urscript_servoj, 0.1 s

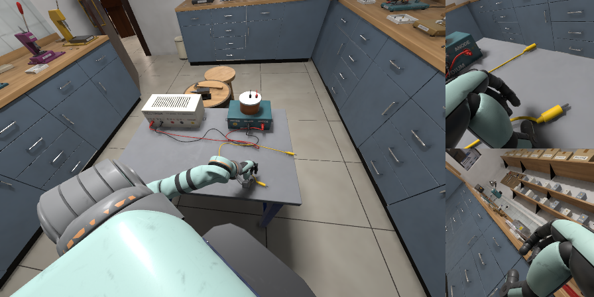R joints 1 32 16 128 44 -57 31, 487 -360 193, 61 8 -79, 79 -7 61, 14, tips 14 21 91, 14 58 92, 6 36 62. L joints -1 34 -23 132 34 -77 82, 374 161 33, 8 -43 -90, -98 -18 0, 14, tips 14 -21 91, 14 -58 91, 6 -36 62. Torso joints 232. Base. Head 40 47. Camera 122 52 588, 42 44 -80, 64 -77 -9
servoj([0.0257, 0.5548, 0.2842, 2.2369, 0.7711, -1.0034, 0.5457]) # right
rq_move(212) # right
set_thumb([0.014, 0.021, 0.091]) # right
set_index([0.014, 0.058, 0.092]) # right
set_middle([0.006, 0.036, 0.062]) # right
servoj([-0.0182, 0.5925, -0.4021, 2.3091, 0.5941, -1.3379, 1.4228]) # left
rq_move(212) # left
set_thumb([0.014, -0.021, 0.091]) # left
set_index([0.014, -0.058, 0.091]) # left
set_middle([0.006, -0.036, 0.062]) # left
set_torso([0.232])
set_base([0.000, 0.000, 0.0000])
set_head([0.6996, 0.8209])

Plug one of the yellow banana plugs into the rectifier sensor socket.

rq_move(211) # right
set_thumb([0.014, 0.020, 0.091]) # right
servoj([0.0444, 0.4984, -0.4857, 2.2823, 0.5166, -1.5359, 1.4617]) # left
rq_move(211) # left
set_thumb([0.014, -0.020, 0.090]) # left
set_middle([0.006, -0.037, 0.061]) # left
set_base([0.000, 0.000, 0.0001])
set_head([0.6983, 0.8209])
